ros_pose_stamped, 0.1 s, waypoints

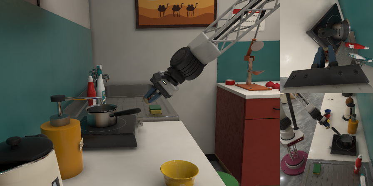R 630 278 198, 64 35 -68, 68 15 71, 14. Camera 43 965 392, 67 -72 -19, -73 -68 -3
pose: {position: {x: 0.6301, y: 0.2776, z: 0.1984}, orientation: {x: 0.542, y: 0.741, z: 0.360, w: 0.167}}
gripper: {position: 0.0139}

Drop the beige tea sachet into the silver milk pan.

pose: {position: {x: 0.6809, y: 0.2903, z: 0.2017}, orientation: {x: 0.325, y: 0.861, z: 0.311, w: 0.238}}
gripper: {position: 0.0136}
